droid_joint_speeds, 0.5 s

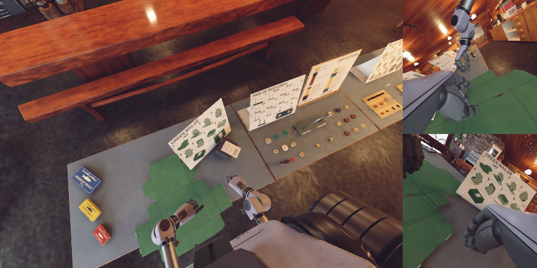R joints -51 -6 113 31 -25 -46, 145 -192 859, 10 6 -99, 96 27 11, 5, tips 15 41 124, 21 56 126, 5 67 125, -12 57 122, -30 58 109. L joints -38 -7 109 52 -75 -99, 115 65 865, -1 -31 -95, -18 94 -30, 24, tips 15 -38 124, 25 -99 126, 5 -55 125, -13 -67 122, -32 -67 109. Torso joints 662. Base. Head -25 68. Camera 211 -24 1750, 33 -16 -93, -42 -91 0

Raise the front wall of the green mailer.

[0.28, 0.03, -0.20, 1.32, 0.01, -1.33, 0.99, 0.000, 0.000, 0.000, 0.000, 0.000, 0.000, 0.000, -0.015, 0.000, 0.000, 0.000, 0.000, 0.000, 0.000, 0.000, 0.07, -0.06, -0.28, 0.05, -0.02, -0.28, 0.78, 0.000, 0.000, 0.000, -0.002, 0.018, -0.001, 0.000, 0.000, 0.000, 0.001, 0.016, 0.000, 0.003, 0.015, 0.000, 0.000, 0.000, 0.000, 0.000, 0.00, 0.00]
